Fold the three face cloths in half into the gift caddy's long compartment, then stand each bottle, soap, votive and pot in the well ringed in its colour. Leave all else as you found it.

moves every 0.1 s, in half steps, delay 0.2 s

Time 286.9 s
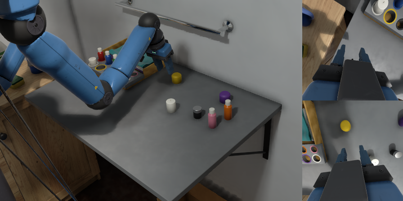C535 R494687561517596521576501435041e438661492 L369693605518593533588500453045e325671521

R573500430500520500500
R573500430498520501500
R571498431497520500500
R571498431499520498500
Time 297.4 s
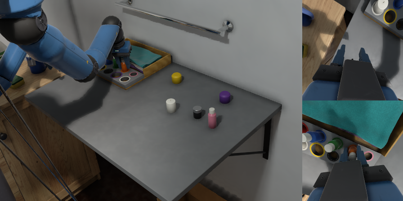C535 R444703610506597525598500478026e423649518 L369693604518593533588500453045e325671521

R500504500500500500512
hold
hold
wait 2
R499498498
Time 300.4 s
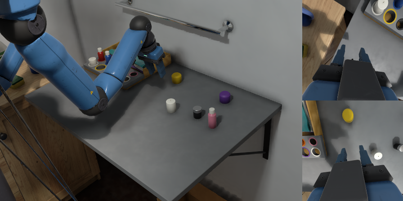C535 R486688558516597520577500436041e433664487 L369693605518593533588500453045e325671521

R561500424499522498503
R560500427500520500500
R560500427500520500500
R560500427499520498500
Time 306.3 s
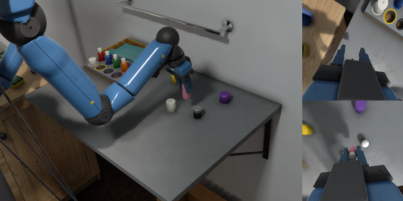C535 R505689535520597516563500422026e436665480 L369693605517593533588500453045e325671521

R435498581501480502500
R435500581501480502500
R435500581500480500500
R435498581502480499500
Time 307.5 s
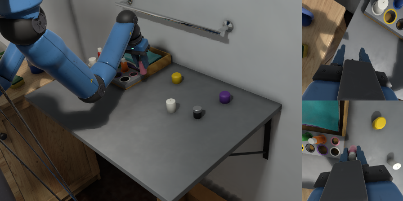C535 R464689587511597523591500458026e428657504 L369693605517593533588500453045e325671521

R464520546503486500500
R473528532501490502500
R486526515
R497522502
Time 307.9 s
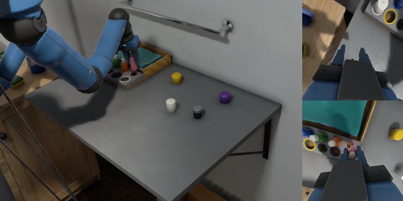C535 R455693598508597524595500469026e426654510 L369693605518593533588500453045e325671521

R502518499
R502512499
R500506500
hold
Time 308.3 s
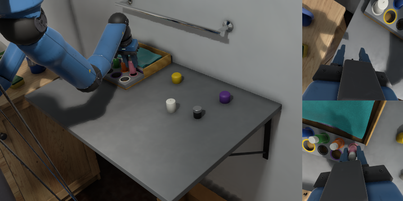C535 R454697600507597525596500470026e426654510 L369693605517593533588500453045e325671521

hold
hold
R500500497
hold
R500502497
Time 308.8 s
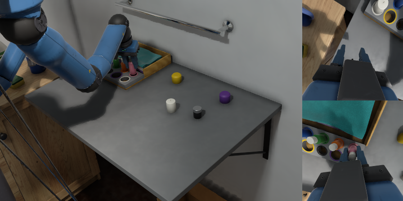C535 R454698600507597525596500470026e426654510 L369693605518593533588500453045e325671521

R500504500
R500504500
R500504500
R500504500
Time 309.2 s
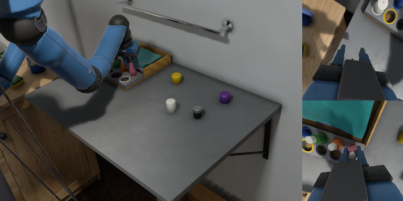C535 R454699599507597525595500470026e426654509 L369693605518593533588500453045e325671521

R500504500
hold
hold
hold
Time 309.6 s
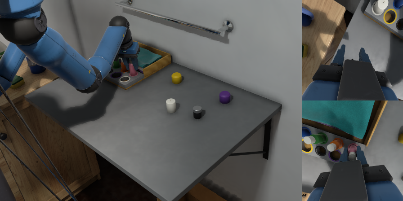C535 R454700599507597525595500470026e426655509 L369693605518593533588500453045e325671521

R500504500
R500508500
R499512498
R499512498
R500510500
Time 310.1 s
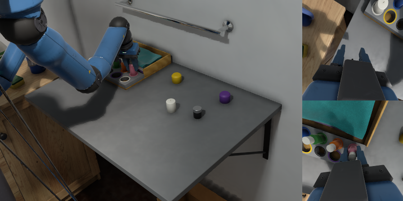C535 R454701599507597525595500470026e426655509 L369693605518593533588500453045e325671521

R500506500
R500502500
hold
hold
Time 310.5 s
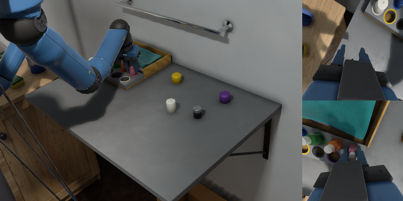C535 R454703599507597525595500470026e426655509 L369693605518593533588500453045e325671521

R500502500500500500514
R500502500500500500511
hold
R500500500
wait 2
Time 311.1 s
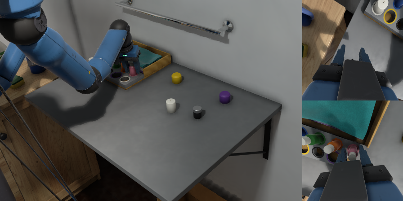C535 R454703599507597525595500470037e426655509 L369693605518593533588500453045e325671521

hold
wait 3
R499488498
R498474497
R495462496
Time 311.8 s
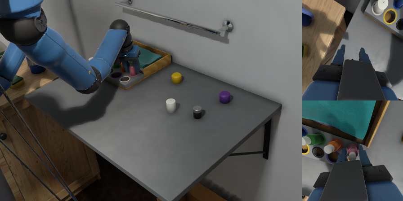C535 R454702599507597525595500470037e426655509 L369693605518593533588500453045e325671521

R496454495
R499454496
R508460494500500500505
R535474487498506501500
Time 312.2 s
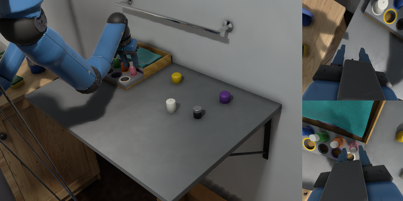C535 R453693598508597525595500470037e426655509 L369693605518593533588500453045e325671521

R563486481497512500509
R581496479497516500500
R588500476497516502513
R590500474497516502500
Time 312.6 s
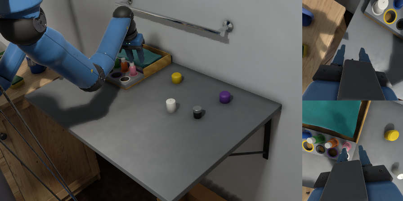C535 R465689595509597523593500463046e431653510 L369693605518593533588500453045e325671521

R587498477498516501505
R582500477497518500500
R576502479497516500500
R563514481498512501500
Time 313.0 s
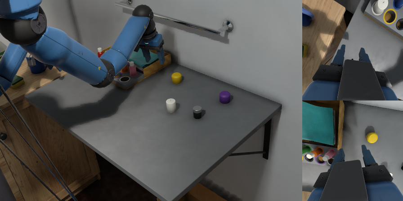C535 R484690590511597520587500452055e440650510 L369693605518593533588500453045e325671521

R551528485500510500504
R541536488499508498500
R531536492499506498500
R521530495500506500500
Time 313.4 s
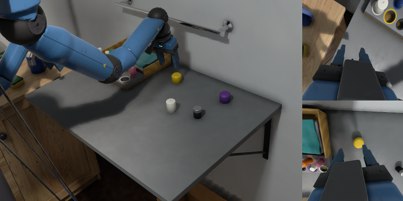C535 R496695586512598518583500445059e445647510 L370693605518593533588500453045e325671521

R514522495
R508510497
hold
hold
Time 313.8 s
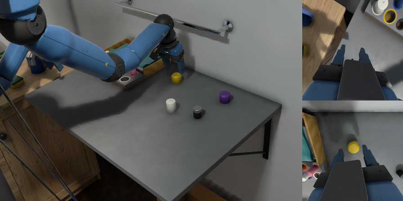C535 R500700585512598517582500442059e447646510 L369693605518593533588500453045e325671521

hold
R500506500
R500514500
R501522502
R501526502
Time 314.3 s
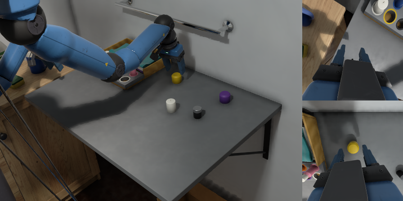C535 R500701585512598517582500443059e447646510 L369693605518593533588500453045e325671521

R500524500
R500520500
R500516500
R500510500
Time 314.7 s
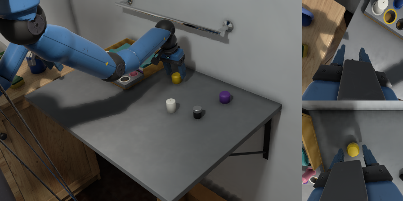C535 R500707585512598517582500443059e447646510 L369693605518593533588500453045e325671521

hold
hold
R500500500500500500484
hold
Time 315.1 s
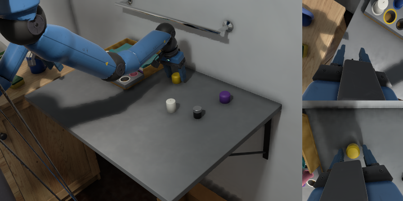C535 R500709586512598517582500443059e447646510 L369693605518593533588500453045e325671521

hold
hold
hold
hold
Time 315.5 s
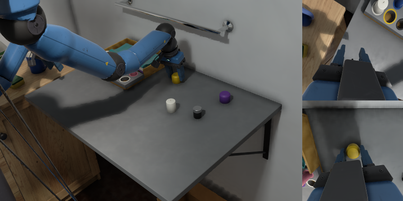C535 R500709586512598517582500443043e447646510 L369693605518593533588500453045e325671521

R500498500500500500491
hold
hold
hold
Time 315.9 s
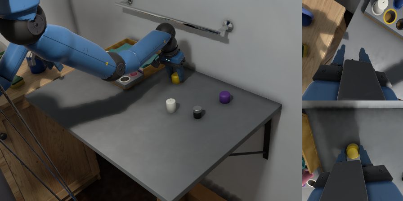C535 R500709586512598517582500443040e447646510 L369693605518593533588500453045e325671521

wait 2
R500490500
R500480500
R497470500
R492462499
R470456497500496500500
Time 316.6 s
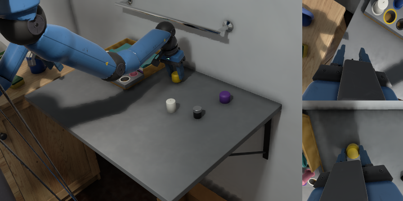C535 R500706586512598517582500443040e447646510 L370693605517593533588500453045e325671521

R446458494498490501500
R429474490498488501500
R419490490500486500500
R411498486500486500500
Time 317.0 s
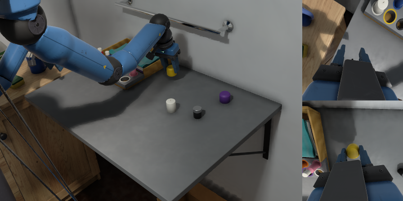C535 R492697585511598518584500446040e441651507 L370693605517593533588500453045e325671521

R405500485498486501500
R402502487498484501500
R400500491500484500500
R406500499500484500500
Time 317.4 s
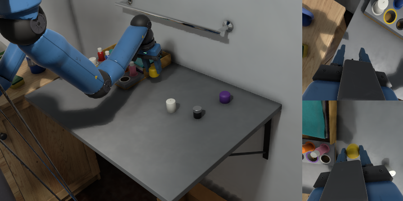C535 R472696582510598518590500456040e431659501 L369693605517593533588500453045e325671521

R411500507498486501500
R414500521500486503500
R416500534501484502500
R417500545500484500500
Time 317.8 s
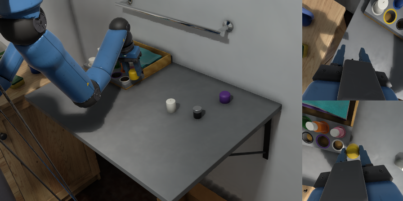C535 R452696582507598519594499466040e423661499 L369693605518593533588500453045e325671521

R419500551500486500500
R423498558500486500500
R429498562501484502500
R435498564501484502500
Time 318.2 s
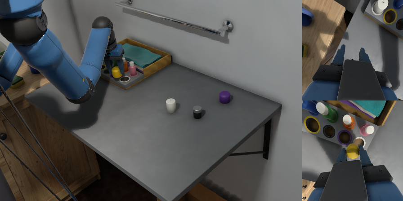C535 R433697593505598519597499477040e417658506 L369693605517593533588500453045e325671521

R440500568500486500500
R452502574500486500500
R466504576503486500500
R476506566503488500500
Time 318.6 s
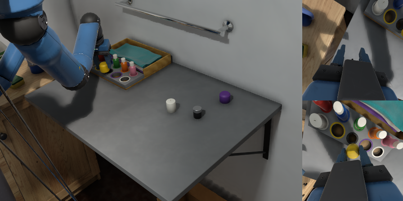C535 R419697607503598519599499489040e413649519 L369693605517593533588500453045e325671521

R485508551501492502500
R491510531501496502500
R495512514502496499500
R500512503
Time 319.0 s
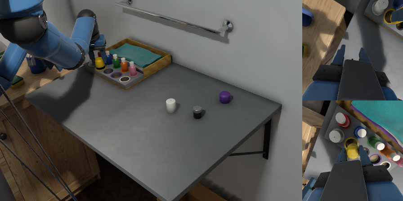C535 R414699621501598520600500496040e412638529 L369693605517593533588500453045e325671521

R501508502
R500504500
R500502500
hold
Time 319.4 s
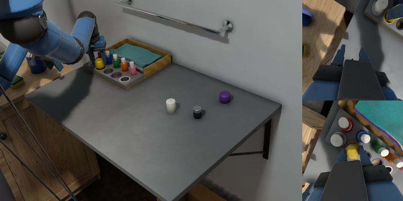C535 R414701622501598521600499498040e412637530 L369693605518593533588500453045e325671521

hold
hold
R502500499
R502504499
R499506498
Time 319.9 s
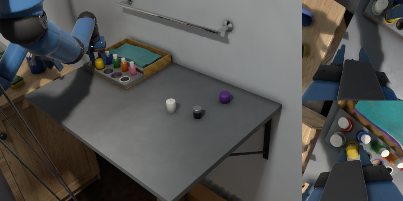C535 R414702622501598521600499498040e412637530 L369693605518593533588500453045e325671521

R500504500
R500504500
R500504500
R499504498
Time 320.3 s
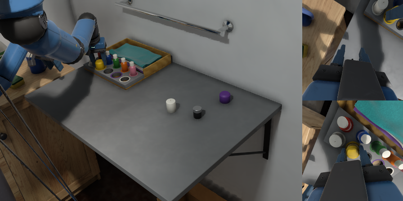C535 R414703622501598521600499498040e412637530 L369693605518593533588500453045e325671521

hold
hold
R500500500
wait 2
R500502500
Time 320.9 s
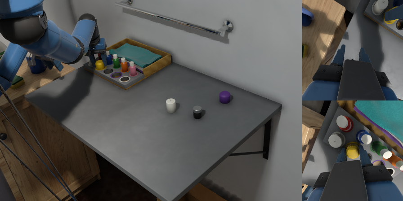C535 R414704622501598521600499498040e412637530 L369693605518593533588500453045e325671521

R500506500
R500508500
R500508500
R500508500
R500506500
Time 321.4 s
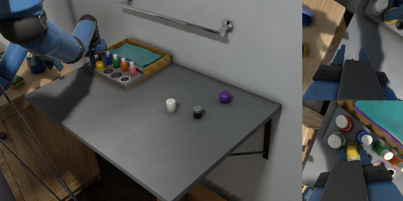C535 R414705622501598521600499498040e412636531 L369693605518593533588500453045e325671521

hold
hold
R499502498500500500514
R499502498500500500512
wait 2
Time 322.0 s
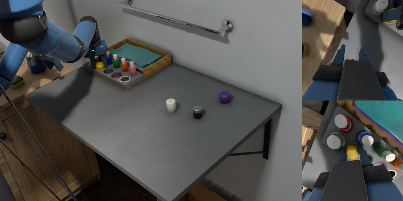C535 R414706622501598521600500498040e412636531 L369693605518593533588500453045e325671521

hold
hold
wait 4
R499488498
R498472497
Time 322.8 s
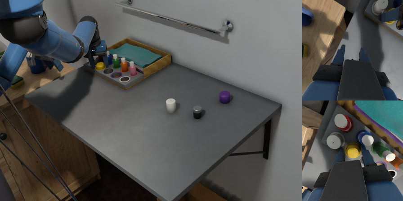C535 R414706622501598521600500498052e412636531 L369693605518593533588500453045e325671521

R498454497
R499446496
R501446494
R510450490500502500500
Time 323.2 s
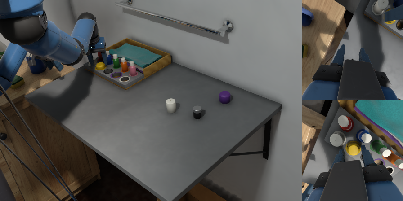C535 R414699621501598521600500498052e412639529 L369693605518593533588500453045e325671521

R540462473498510501500
R573474457498516501500
R589488448500518500500
R589498446500518500500
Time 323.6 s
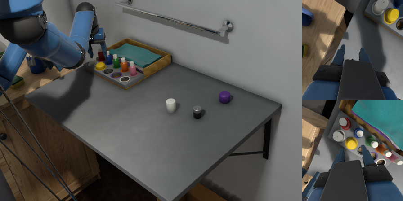C535 R420689617502598521600500493052e415643524 L369693605518593533588500453045e325671521

R587502447500520500500
R587500447500520500503
R587500447499520498500
R589500448497520500500
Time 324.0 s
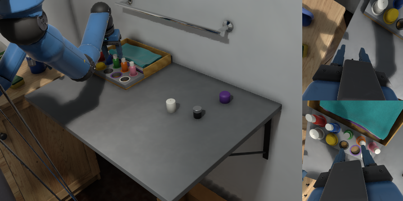C535 R439688605504598521598500479052e423651516 L370693605518593533588500453045e325671521

R589500448498518501500
R587502447500518500500
R586502448499520498500
R586500448499520498500
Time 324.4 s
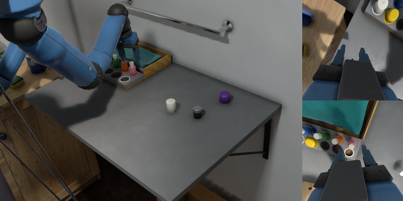C535 R459689593507598519594501465055e430654509 L369693605518593533588500453045e325671521

R586502448500518500500
R587504447500518500500
R587506447499520498500
R587508447499520498503
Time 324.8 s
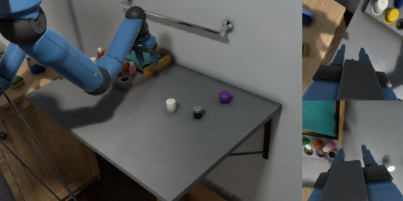C535 R478689582510598518587501452055e436655504 L369693605518593533588500453045e325671521

R586508448500518500500
R586508448500518500500
R586510448499520498500
R589512448499520498500
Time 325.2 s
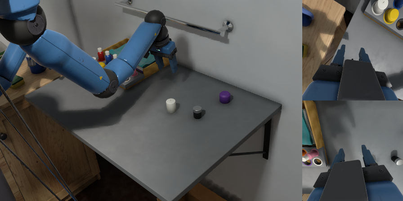C535 R497691570512598516580500439055e444655499 L369693605518593533588500453045e325671521

R587512447500520500500
R586514448502520499500
R584514449502518499500
R583514447499518498500
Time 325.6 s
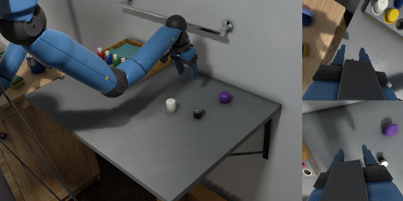C535 R516694558514598514569500428058e452652496 L369693605518593533588500453045e325671521

R576512452499518498500
R565514460500514500500
R554514469500512500500
R543512474499510498500
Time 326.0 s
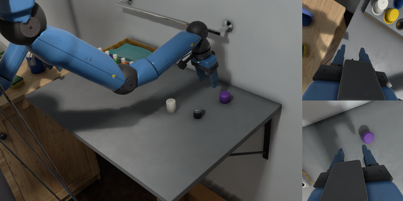C535 R534697548516598512559500419058e461648494 L369693605518593533588500453045e325671521

R532510479499508498500
R522506486
R510502493502502499500
R503500498
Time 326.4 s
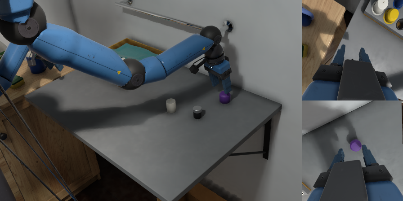C535 R543700542517598511553500415058e466644493 L370693605518593533588500453045e325671521

hold
hold
R500506500
R500514500
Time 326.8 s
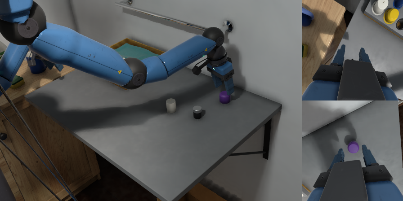C535 R544700542518598511553500415058e466644493 L369693605518593533588500453045e325671521

R502522499
R503526500
R503524500
R502520499
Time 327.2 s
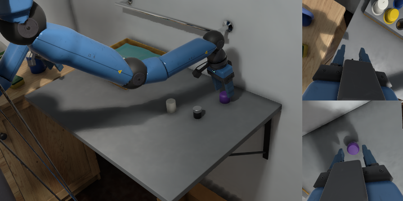C535 R544705542518598511553500415058e466644493 L369693605518593533588500453045e325671521

R502516499
R500510500
R500504500
hold
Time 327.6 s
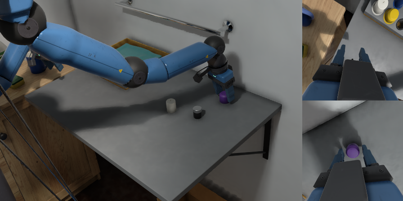C535 R544708542518598511553500415058e467643493 L369693605518593533588500453045e325671521

hold
R500500500500500500486
hold
hold
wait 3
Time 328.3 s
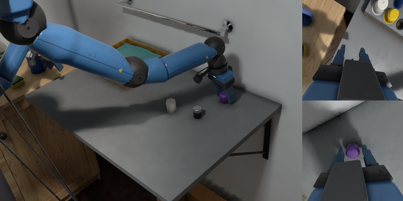C535 R545709542518598511553500415047e467643493 L369693605518593533588500453045e325671521

R500498500500500500491
hold
hold
hold
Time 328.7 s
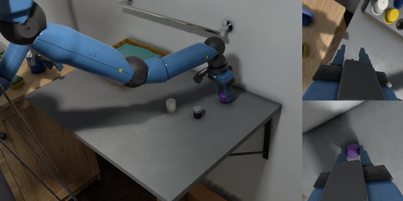C535 R545709542518598511553500415040e467643493 L370693605517593533588500453045e325671521

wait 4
R500490500
R497478500
R496468501
R492462503500498500500
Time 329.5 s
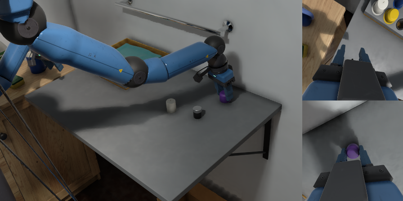C535 R544706542518598511553500415040e466644493 L370693605517593533588500453045e325671521

R473458510498494501500
R447458519498490501500
R432474525500486500500
R424490528500484500500
